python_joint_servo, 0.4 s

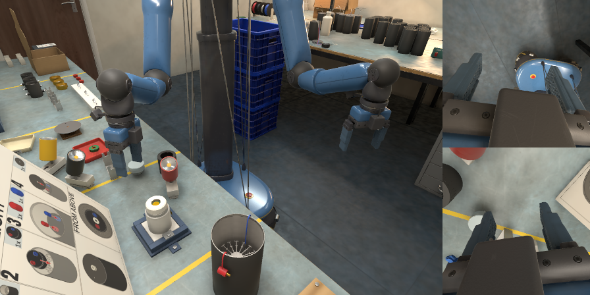R joints 13 19 98 0 -112 -79, 539 -318 99, 8 -2 -100, 91 -40 8, 65. L joints 19 21 94 0 -115 -19, 524 365 94, 0 0 -100, 0 -100 0, 94. Torso joints 658. Base. Camera 1173 -142 560, -82 10 -56, 13 99 -1
right.servo_j([0.219, 0.331, 1.710, -0.001, -1.961, -1.379])
right.gripper.move(0.065)
left.servo_j([0.324, 0.367, 1.641, 0.000, -2.008, -0.324])
left.gripper.move(0.094)
torso.move(0.658)
base.move(0.000, 0.000, 0.000)

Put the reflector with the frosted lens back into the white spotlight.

right.servo_j([0.277, 0.109, 1.923, -0.001, -1.948, -1.437])
left.servo_j([0.323, 0.368, 1.637, 0.000, -2.006, -0.324])
